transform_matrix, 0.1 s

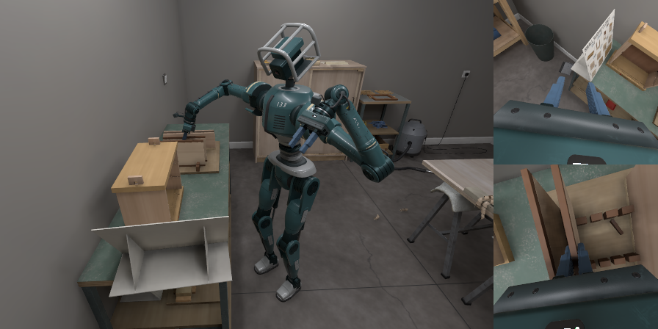R 407 -482 174, 30 -18 -94, -48 -88 1, 10. L 327 395 463, 72 0 -70, -1 -100 -1, 42. Base. Camera 901 969 840, -48 -73 -49, -84 55 0
right matrix: 0.824 -0.484 0.296 0.407 -0.450 -0.875 -0.177 -0.482 0.345 0.013 -0.939 0.174; gripper: 0.010
left matrix: 0.699 -0.012 0.715 0.327 -0.015 -1.000 -0.002 0.395 0.715 -0.010 -0.699 0.463; gripper: 0.042
base: 0.000 0.000 0.000

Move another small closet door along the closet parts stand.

right matrix: 0.823 -0.484 0.296 0.407 -0.450 -0.875 -0.178 -0.482 0.345 0.013 -0.938 0.168; gripper: 0.000
left matrix: 0.699 -0.012 0.715 0.327 -0.015 -1.000 -0.002 0.395 0.715 -0.009 -0.699 0.463
